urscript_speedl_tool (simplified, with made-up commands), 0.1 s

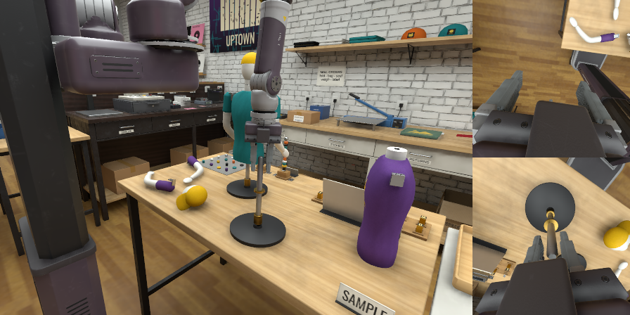R 72 234 661, -1 100 0, -100 -1 7, 31. L -543 -24 1094, 0 100 0, 70 0 -72, 94. Base. Camera 441, 0 30 95, 100 -2 0

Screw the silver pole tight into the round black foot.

right: speedl(in_tool([-0.008, 0.011, -0.009, -0.04, 0.07, -2.21]), a=5)
right: rq_move(172)
left: speedl(in_tool([0.000, 0.000, 0.000, 0.00, 0.00, 0.00]), a=5)
left: rq_move(0)
set_base([0.000, 0.000, 0.00])
